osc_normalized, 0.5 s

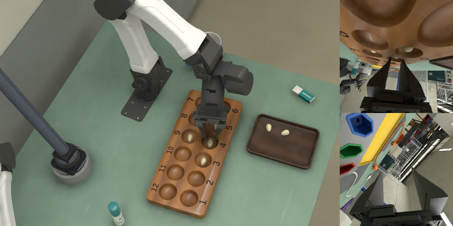R 267 -315 121, 95 17 -25, 3 78 63, 75. L 296 226 31, 21 -62 -76, 94 34 -2, 25. Camera 600 -386 1222, -31 45 -84, 88 46 -8

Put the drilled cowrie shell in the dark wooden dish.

[0.000, 0.000, 0.000, 0.000, 0.000, 0.000, -1.00, 0.016, -0.018, -0.021, -0.004, -0.021, -0.005, 0.41]
